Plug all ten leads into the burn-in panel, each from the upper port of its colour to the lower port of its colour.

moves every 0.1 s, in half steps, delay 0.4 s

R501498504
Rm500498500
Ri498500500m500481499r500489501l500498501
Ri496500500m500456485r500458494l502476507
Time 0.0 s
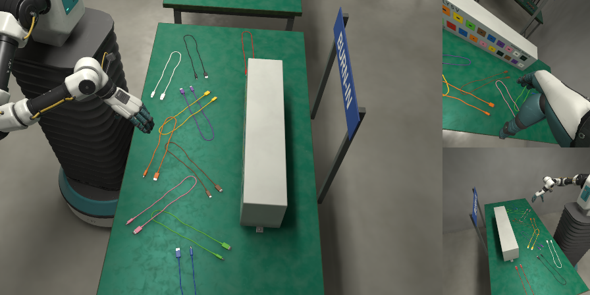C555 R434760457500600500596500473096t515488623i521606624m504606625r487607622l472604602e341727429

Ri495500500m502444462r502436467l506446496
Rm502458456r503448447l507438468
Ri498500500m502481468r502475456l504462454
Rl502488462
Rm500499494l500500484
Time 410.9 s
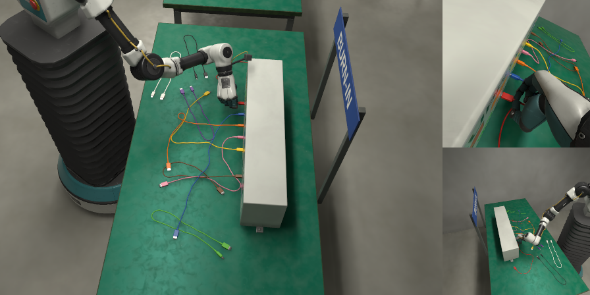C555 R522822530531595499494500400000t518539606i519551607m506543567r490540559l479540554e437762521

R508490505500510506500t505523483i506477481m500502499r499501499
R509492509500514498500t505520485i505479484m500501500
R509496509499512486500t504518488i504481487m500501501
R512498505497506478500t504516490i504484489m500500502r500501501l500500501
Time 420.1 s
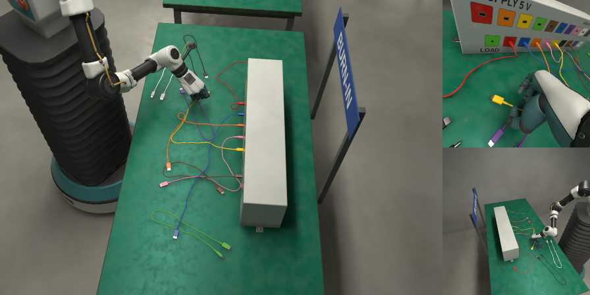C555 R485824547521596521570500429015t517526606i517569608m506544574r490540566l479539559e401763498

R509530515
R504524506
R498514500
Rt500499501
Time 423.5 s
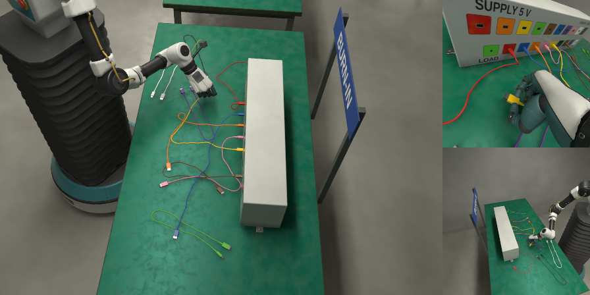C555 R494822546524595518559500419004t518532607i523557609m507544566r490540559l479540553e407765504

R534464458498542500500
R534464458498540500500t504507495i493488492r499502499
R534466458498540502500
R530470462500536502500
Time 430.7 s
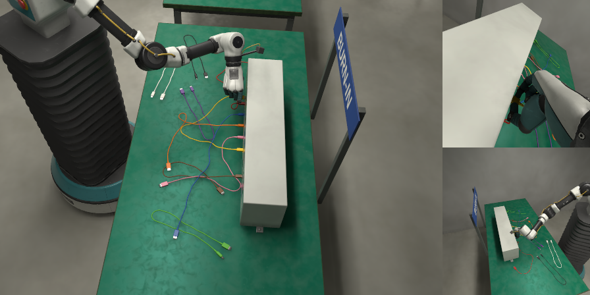C555 R524804523514599495496496400004t519532607i518557609m507545563r490543556l478542551e441752524

hold
hold
hold
R504492498506500504500t501517488i505479485
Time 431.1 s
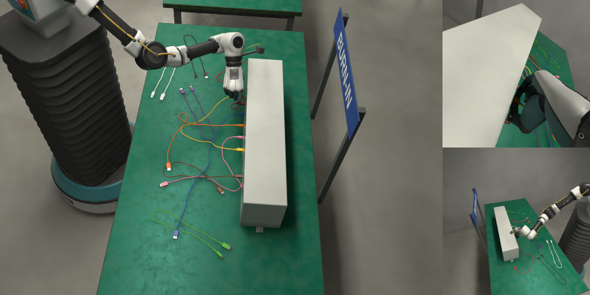C555 R524804523514599497496497400004t519533607i518557609m507545563r490543556l478542551e441752524

R504490498510500509500
R504488498499500512500
R504490500487498511500
R502494502494500504500
R502494502508502496500
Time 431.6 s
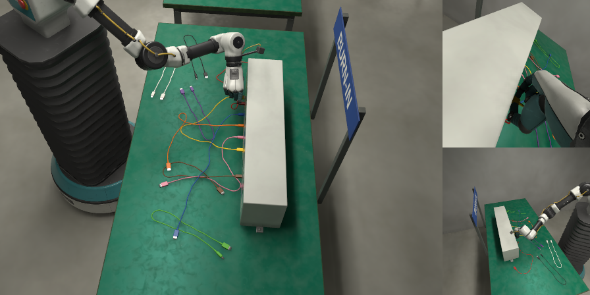C555 R524804523513599498495498400004t519532607i518557609m507545563r490543556l478542551e442751523

R502494500508502494500
R502494500498500496500
hold
hold
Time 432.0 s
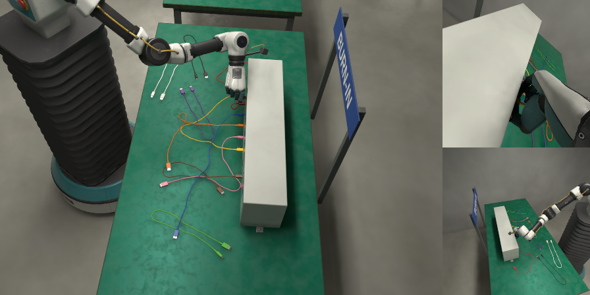C555 R524804523506600496496496400003t517533607i518557608m507545563r490543556l478542551e444750527

hold
R500498500499500488500
R498502502497500478500
R496502502497500474500
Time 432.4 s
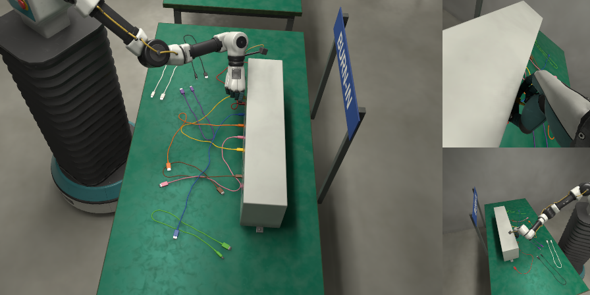C555 R524804523508600498495498400003t517533607i518557609m507545563r490543556l478542551e443750526

R496502502499500474500
R496504500499500474500
R498504500499500478500t501515490i504481488
R498500502499500486500t501512492i503484490
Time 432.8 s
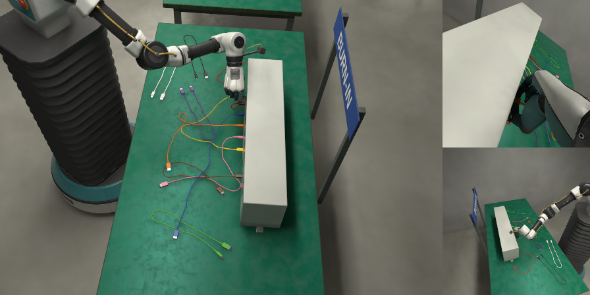C555 R524804523515599497495498400003t517533607i518557609m507545563r490543556l478542551e441751523

Rt501511492
Rt501509493i503486492
Rt500510493i502485491
hold
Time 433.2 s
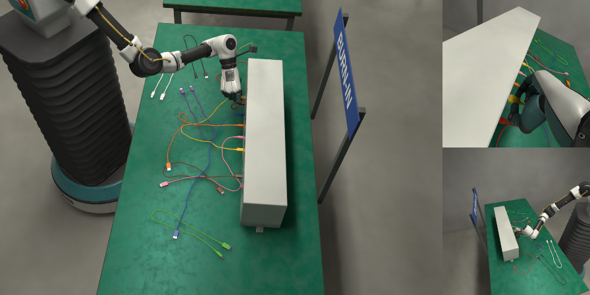C555 R525805523531595496495498400003t518533607i518557608m507545563r490543556l478542551e437754517

R498496500500500504500i503484491
R500492502501502512500t501513492i504482489
R502490502501502522500t501511493i503484491
R502490502501502524500t500507495i502488493m500500499
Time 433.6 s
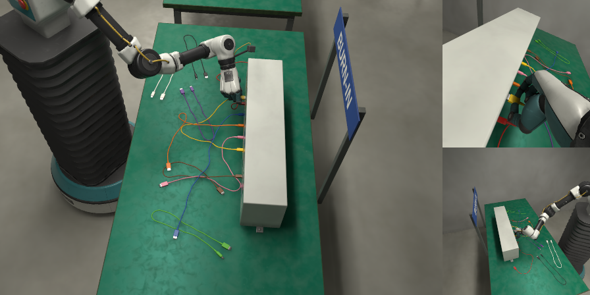C555 R525805523534594496495498400004t518533607i518557609m507545563r490543556l478542551e436754516

R504490502501500522500t501509494i503486492
R504492500503500514500t501511492i503484490
R504492500504500508500t501513491i503482488m500500501
R504494500t502515490i504481487
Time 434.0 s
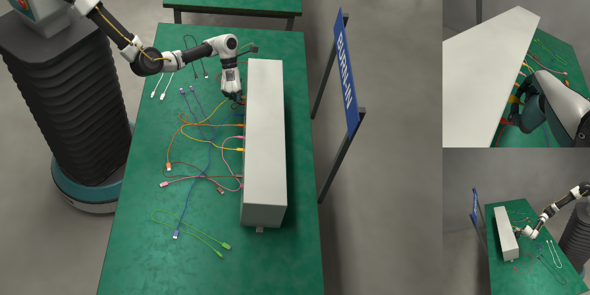C555 R524805523526596496494498400004t518533607i518557609m507545563r490543556l478542551e438753519

R506494502498500502500t502517489i504479485
hold
Ri504479486
R504496502498498498500
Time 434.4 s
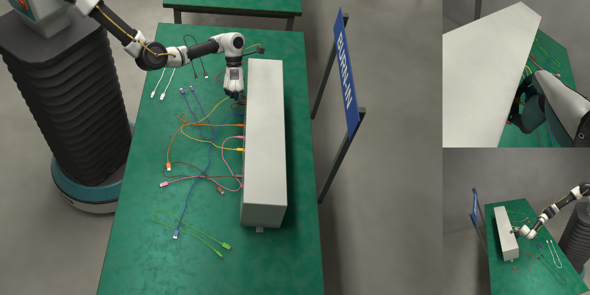C555 R524804523515599498494499400004t517533607i519557609m507545562r490543556l478542551e442751523

hold
hold
R502494502
R500494502t503514493i503484490
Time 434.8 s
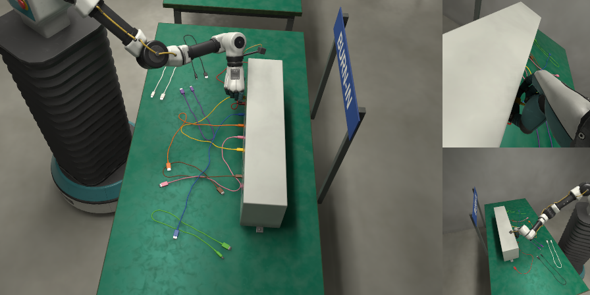C555 R525804523514599497494498400003t516533607i518557609m507545563r490543556l478542551e442751525

Rt501505497i501494497
R500496502t500499500i500501500
Rt500496501i500503500
R500496502t500494501i500504500
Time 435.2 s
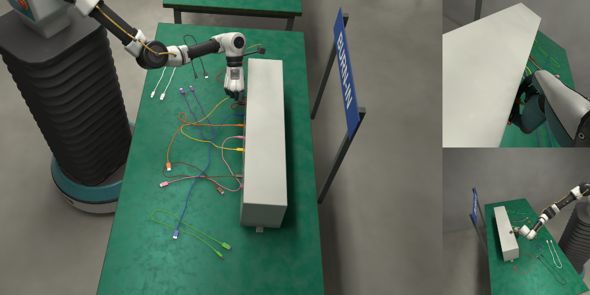C555 R525804523514599497494497400003t516533607i519557609m507545563r490543556l478542551e442751524

Rt500492500i499508498m500499505r500498504l500498504
Rt501497499m500499506r500499504l500499503
Rt501501499i499504499m500500506r500498507l501498506
Rm500500506r500500504
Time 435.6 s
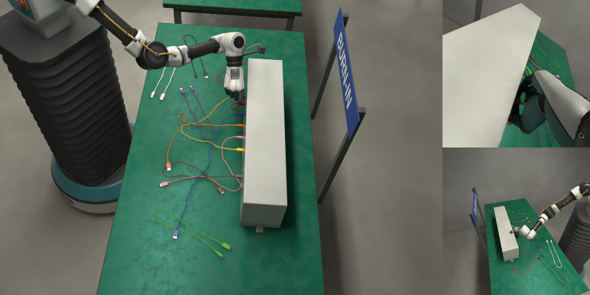C555 R525804523514599496494497400005t516532607i518559609m507545563r490543556l478542551e442751524

R492498500500500494500i500499500m500499505r500500504l500500503
R488500501501500488500r500500502l500500502
R482502501501500482500m500500502r500500502
R480502503503500480500
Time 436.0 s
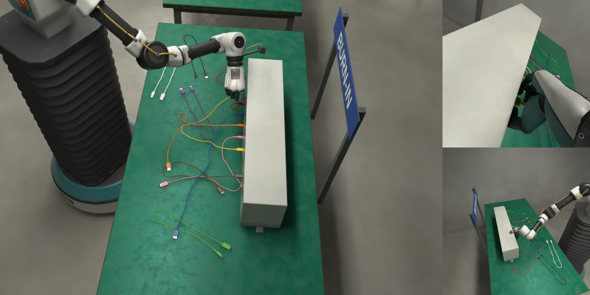C555 R525804523514599497495497400015t517526607i517567608m507544568r490541560l478540554e442751524

R482502501503498482500r500500501l501500501
R486500501501498488500r500499501
R492498502500500494500
Rr500499501
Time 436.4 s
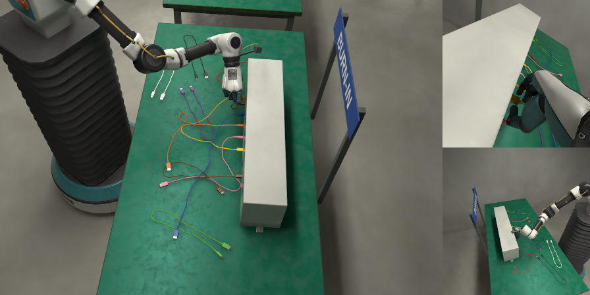C555 R524804523520598497494498400012t518528607i517566608m507543573r490541564l478540558e439752519

hold
hold
hold
R498498500t500505499i500495500
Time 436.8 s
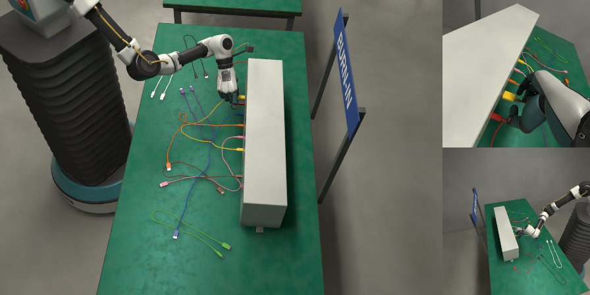C555 R521805523531595498495500400012t517528607i517566608m507544574r490540566l479539559e435753513

hold
Rt500504500i501495500
Ri501495500
Rt500501500i501495500
Rt500502500i500495500
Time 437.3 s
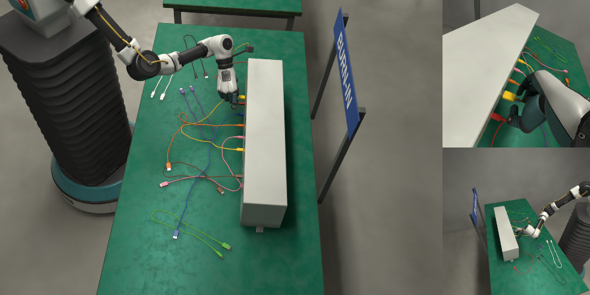C555 R521805523531595498495500400009t517530606i518564608m507544574r490540566l479539559e435753513

Rt500503500i500495500
Rt500503500i500495500
Rt500503500i501495500
Rt500499500i500498500
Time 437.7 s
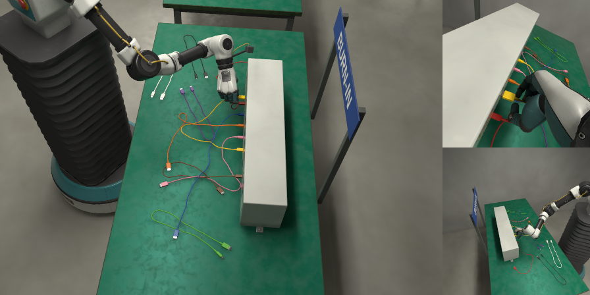C555 R521805523530595498495500400003t518533606i519558608m507544574r490540566l479539559e435753513

Rt501507496i502493495m500500499r500500499l500500499
Rt502512492i503488491m500500497r500500497l500500497
Rt502513492i503487491
Rt502514492i503486491m500500497r500500497
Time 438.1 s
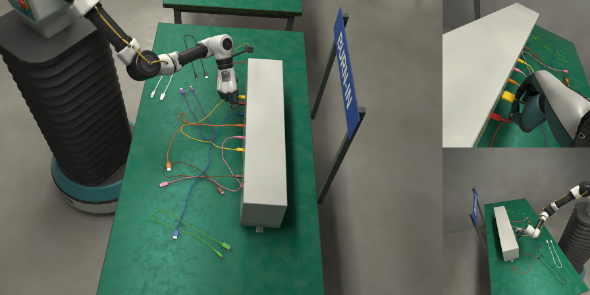C555 R521805523530595498495500400000t517536607i519554609m507544574r490540566l479539559e435753513

Rt501510495i502490494m500500497r500500497l501501498
Rt501511495i502490495m500500497l501501498
Rt501512494i502490494m500500497r500500497l501501498
Ri502489494m500500497r500501497l500500498
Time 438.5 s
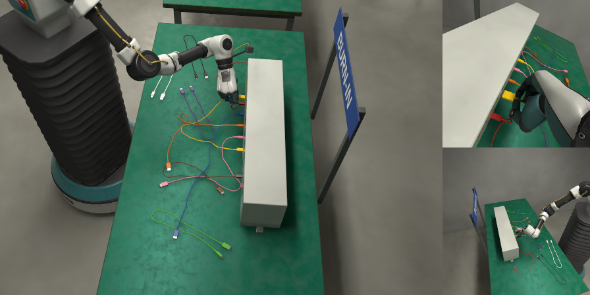C555 R521806523530595498495500400000t518539604i519551606m507544571r490540564l478540557e435753513

Rt501513493i502489493m500500497l500500498
Rm500500497r500501497l500500498
R500498500t502514492i503488491m500500497l500501498
R500500500i502489492
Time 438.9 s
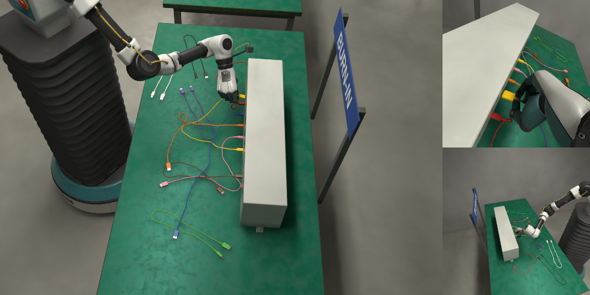C555 R521806523531595498495500400000t518539606i520549607m507544567r490540560l479541554e435753513

Rt501506496i501497496m500500502r500500502l500500502
R498498502t500496500i499509500m499499507r500499504l501498505
Rt500491502i498515501m499500506r500499507
Rt500490503m499500507l500499502
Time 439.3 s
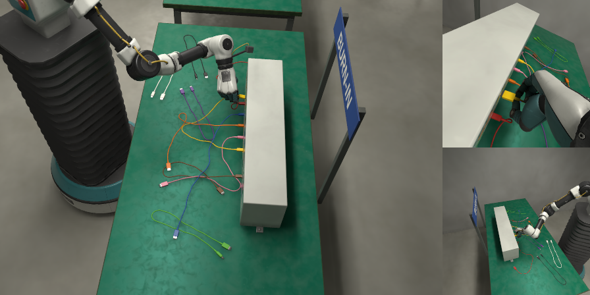C555 R521806523531595498495500400000t518539606i520549607m507544564r490541557l478541552e435753513

Rt500492502i498509501r500500504l500500502
Rt500497499i499503500m500500503l500500502
Rm500500502r500500502
R498494502i500499500m500500503l500500502
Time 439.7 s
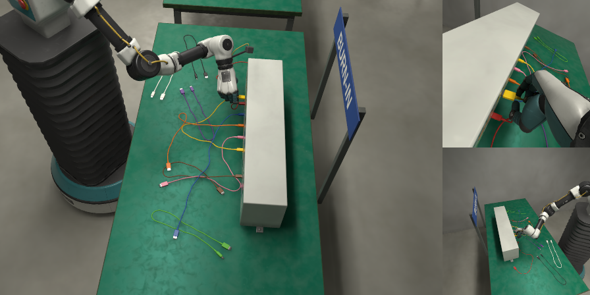C555 R521806523531595498495500400003t518534607i519560607m506544569r490540562l479539556e435753514

R498490500
R498488500
hold
Rm500500499
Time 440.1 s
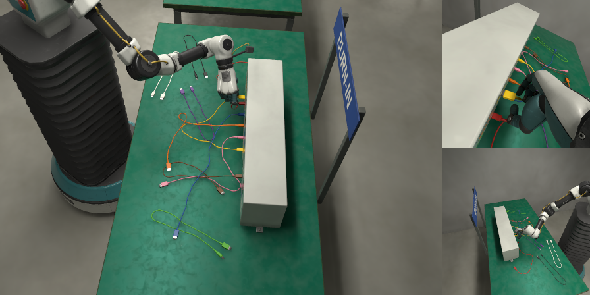C555 R521806523531595498495500400010t518530607i517565608m506544573r490540565l479539558e435753514

hold
hold
hold
R496498502t500505500i501495500
